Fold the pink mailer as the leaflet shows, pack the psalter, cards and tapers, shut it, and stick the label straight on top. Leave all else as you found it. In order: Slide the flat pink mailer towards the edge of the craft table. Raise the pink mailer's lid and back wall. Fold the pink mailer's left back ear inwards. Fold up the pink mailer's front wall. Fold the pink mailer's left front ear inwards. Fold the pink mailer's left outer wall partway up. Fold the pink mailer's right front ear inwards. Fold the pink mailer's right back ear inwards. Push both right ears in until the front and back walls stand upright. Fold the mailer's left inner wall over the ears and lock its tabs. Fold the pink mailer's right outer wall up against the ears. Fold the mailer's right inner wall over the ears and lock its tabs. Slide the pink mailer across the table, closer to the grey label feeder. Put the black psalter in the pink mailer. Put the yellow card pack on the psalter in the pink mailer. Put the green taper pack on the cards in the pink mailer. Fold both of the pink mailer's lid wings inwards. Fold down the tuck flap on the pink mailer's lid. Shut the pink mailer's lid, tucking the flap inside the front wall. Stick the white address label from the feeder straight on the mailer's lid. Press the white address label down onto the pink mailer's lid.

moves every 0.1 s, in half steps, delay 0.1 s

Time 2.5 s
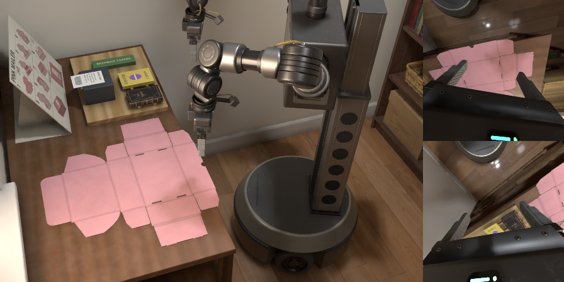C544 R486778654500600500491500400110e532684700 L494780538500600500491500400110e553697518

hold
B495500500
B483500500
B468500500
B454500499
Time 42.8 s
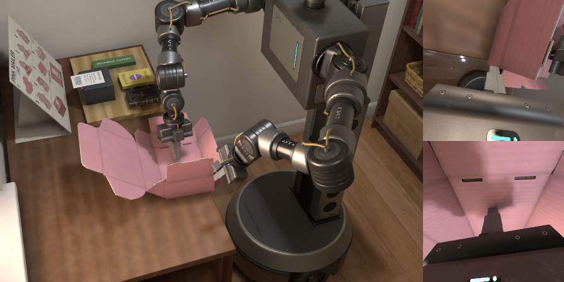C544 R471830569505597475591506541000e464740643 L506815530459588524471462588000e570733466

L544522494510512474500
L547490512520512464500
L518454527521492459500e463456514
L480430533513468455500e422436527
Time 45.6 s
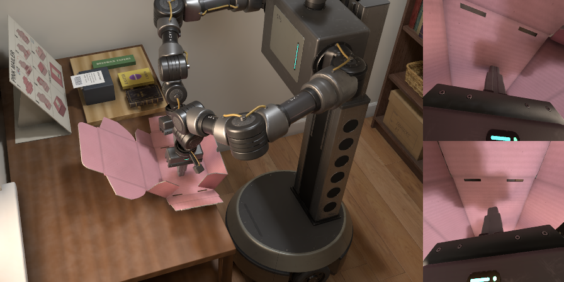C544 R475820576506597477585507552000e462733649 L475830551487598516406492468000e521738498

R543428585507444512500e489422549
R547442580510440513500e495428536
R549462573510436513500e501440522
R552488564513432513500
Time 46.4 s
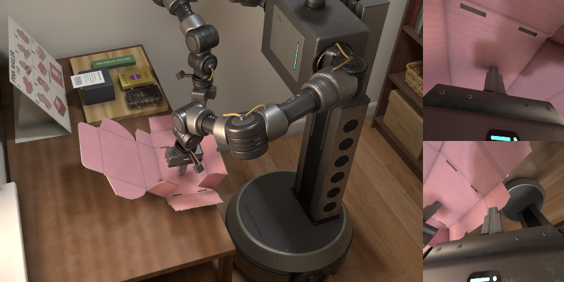C544 R495810602498600493514507599000e463716650 L475830551487598516406493468000e521738498

R537546535511436524500
R516576521505444536500e540528401
R494596505497454542500e553544388
R489574496497472532500e542538414 Le498508501
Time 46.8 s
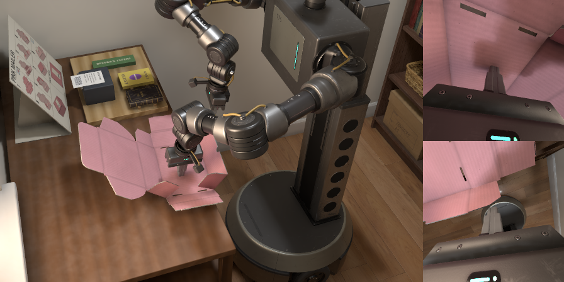C544 R500823607478597493474501597000e470721633 L475830551487598516406493468000e521738498

R491534495497488515500e522520460
Re505502491
R496502501
hold
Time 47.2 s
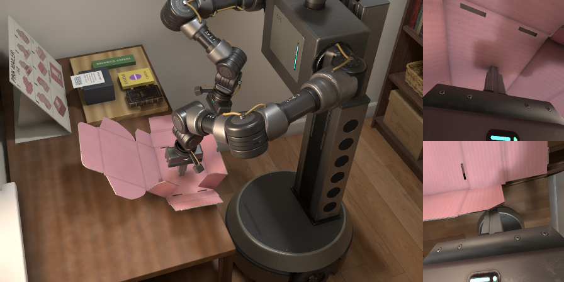C544 R499827606472596490469500595000e473724628 L475830551487598516406493468000e521737499

hold
hold
R495504496
hold
hold
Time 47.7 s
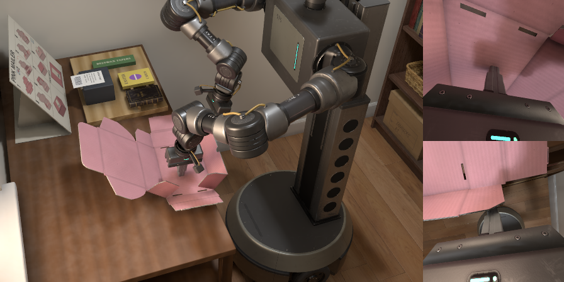C544 R499828606472596490469500595000e473724628 L475830551487598516406493468000e521737499

hold
R475510497502508499500
R454514495502514499500
R435498494500512500500
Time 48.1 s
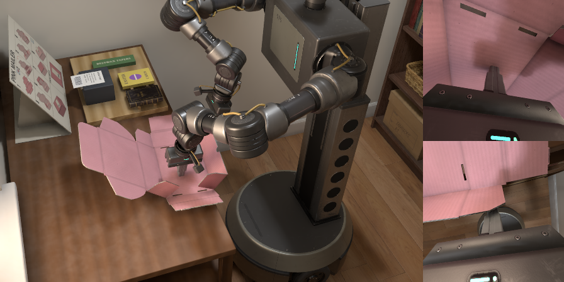C544 R496829606472596492472500596000e471725631 L475830551487598516406492468000e521737499

R431474490
R434460473
R442462454499500498500
R460468435496500498500
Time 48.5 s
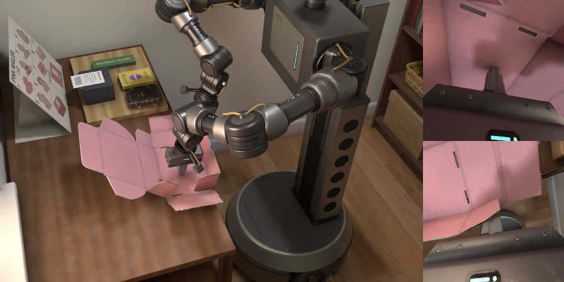C544 R484824603471596493475500597000e467720639 L475830551487598516406493468000e521737499

R479476423490500497500
R503488419484500495500e509498483
R520500421478500494500e508510481
R540514431475500494500
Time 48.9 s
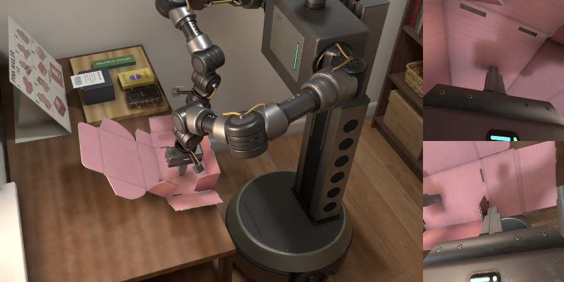C544 R481819588474595486476508597000e469719636 L475830551487598516406493468000e521737499

R553524447478500494500
R540522469486500495500
R513510490
R472492516507500502500
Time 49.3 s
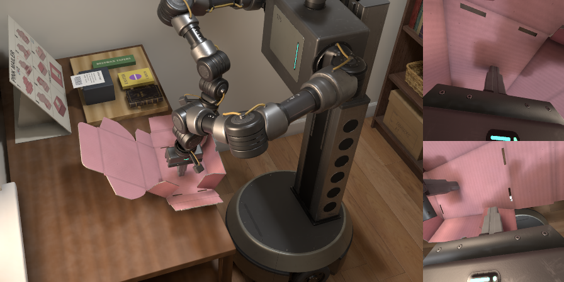C544 R490823579476594474476520595000e469724633 L475830551487598516406493468000e521737499

R448480540518500504500
R439482562524500504500
R443490574522500503500
R438500573509498495500e469486574
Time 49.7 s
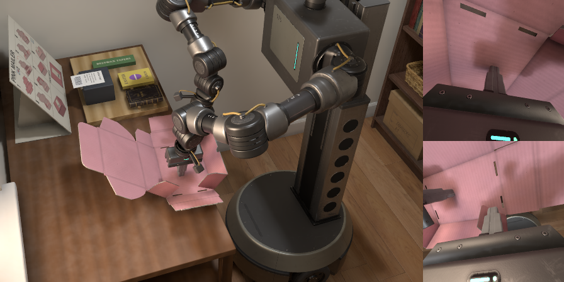C544 R481819588474595484476509597000e467718639 L475830551487598516406493468000e521737499

R424508561495496484500
R405516548478494471500
R392520537466492463500
R385520531460492458500
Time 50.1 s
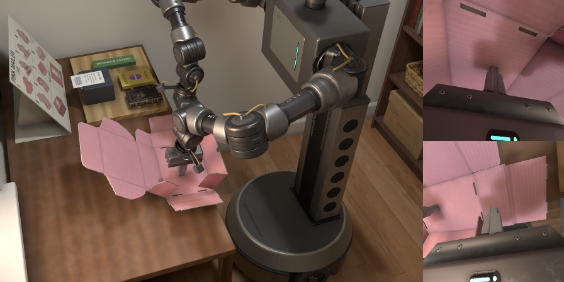C544 R466821600486597478474518595000e458723669 L475830551487598516406493468000e521737499

R381518526458492459500
R384518514466492466500
R386522502479494476500e501538504
R392524485496496488500
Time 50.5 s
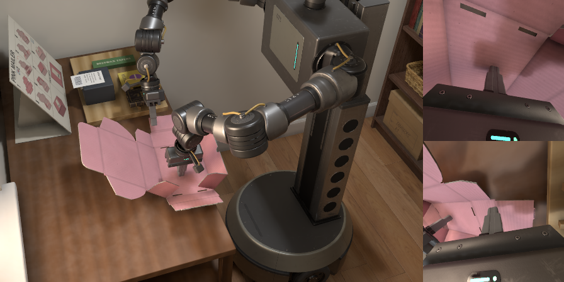C544 R444824604512589456477546586000e457734686 L475830551487598516406493468000e521737499

R401524470506500498500
R438520449508502501500
R477516434
R511510429500500500500
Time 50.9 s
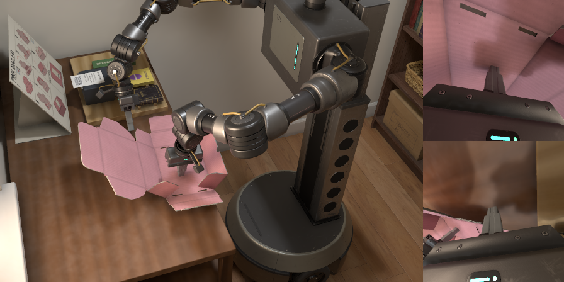C544 R429828598515589457478545587000e457737669 L475830551487598516406493468000e521737499

R525508440493500500500
R539498478482504503500
R551486517475508507500
R564474531475512510500
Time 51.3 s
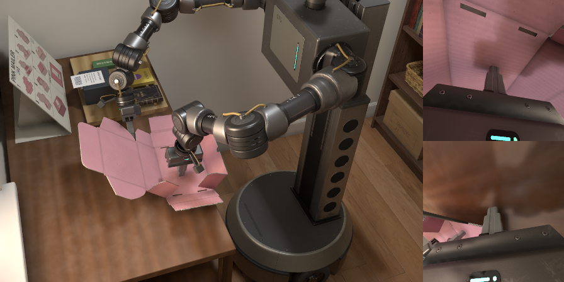C544 R434828590513586451479550584000e457739675 L475830551487598516406493468000e521737499

R573470517479512511500
R572466492487512515500e502492559
R566466474495514519500e500478513
R555468453504514522500e495468461
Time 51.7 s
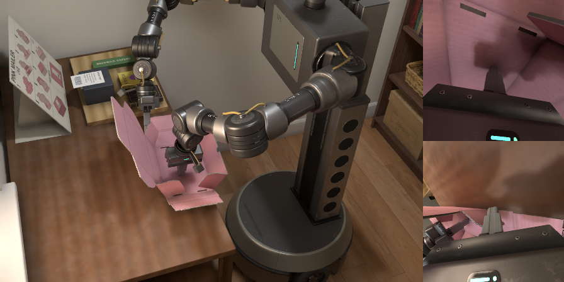C544 R448821592500580440480559579000e457738689 L475830551487598516406493468000e521737499

R542478437513512523500
R523492422517510522500
R504508416519510521500
R485528421521506517500
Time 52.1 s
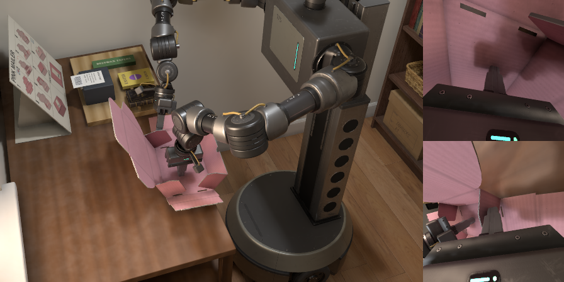C544 R456818581482583447478549585000e457733669 L475830551487598516406493468000e521737499

R474538434521502511500
R477532460
R487516483
hold
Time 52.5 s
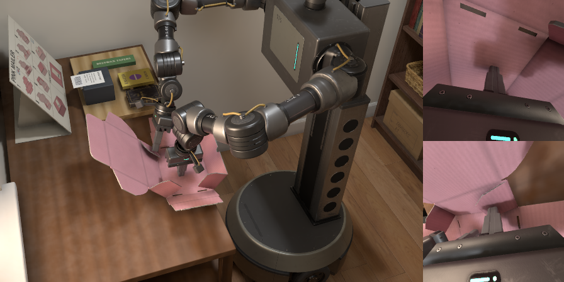C544 R453823570476587457477538590000e460734654 L475830551487598516406493468000e521737499

hold
hold
hold
R496504498
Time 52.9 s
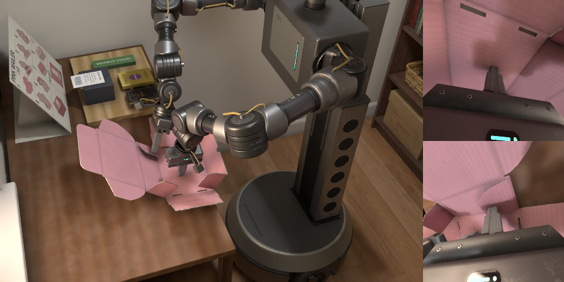C544 R452823570476587457477538590000e460734654 L475830551487598516406493468000e521737499

R496508498
hold
hold
hold
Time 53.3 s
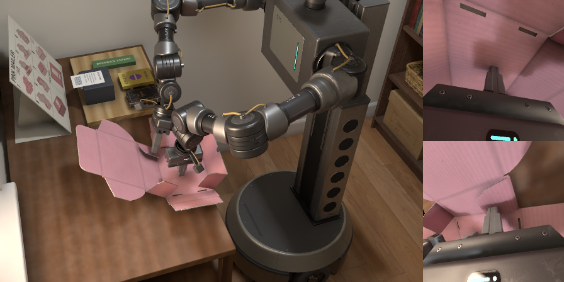C544 R452823570476587457477538590000e460735654 L475830551487598516406493468000e521737499

hold
R498500504
R510484525492500496500
R517470552484500492500
R516470576480496487500e482492625
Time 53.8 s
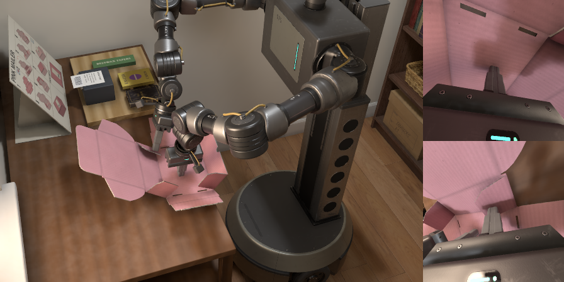C544 R454820574477585453478543588000e458734662 L475830551487598516406493468000e521737499

R509478587483496481510e486498632
R508478582493504475500e494486603 Le500514503
R513470566504518472528e500466558
R521456544520536470500e503438498
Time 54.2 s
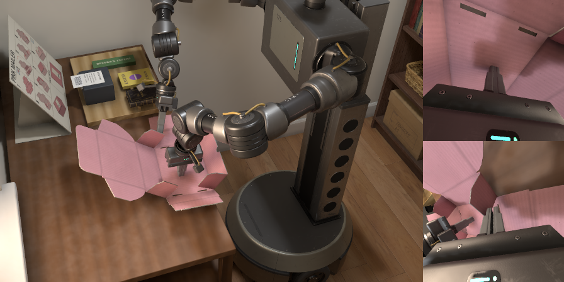C544 R457814590488584448488551585017e457730682 L475830551487598516406493468000e521737499

R528450529531550468528e507422454
R524446514536558468500
R516458508534562469520
R501476494531564471500
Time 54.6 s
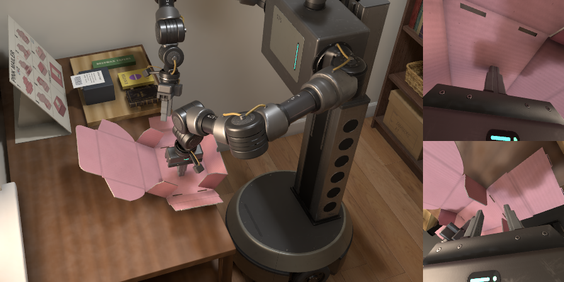C544 R462805595492595470529531590058e458717672 L475830551487598516406492468000e521737499

R489490483528566474519
R484498472526568475500
R482500471524568476519
R482500471524568476500e524500413
